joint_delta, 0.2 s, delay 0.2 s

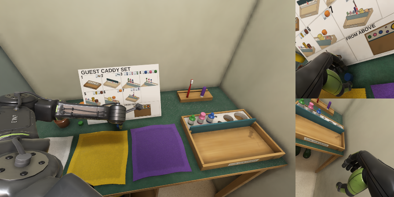R joints 2 54 24 125 64 -93 5, 386 -381 196, -1 -2 -100, 97 24 -1, 42, tips 15 18 124, 21 75 125, 4 75 125, -12 76 122, -28 78 109. L joints 50 71 -79 120 30 -88 115, 394 394 31, 1 1 -100, -52 -85 -1, 33, tips 15 -24 124, 21 -72 125, 4 -72 125, -12 -71 122, -27 -74 110. Torso joints 433. Base. Head 30 42. Camera 94 42 609, 64 37 -67, 50 -87 0

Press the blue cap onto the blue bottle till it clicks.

R500500500500500500500501t500499500i500500500m500501500r500500500l500501500 L488493495488487511508499t500501500i501501500m500501500r500500500l500500500 B500500500 E499500
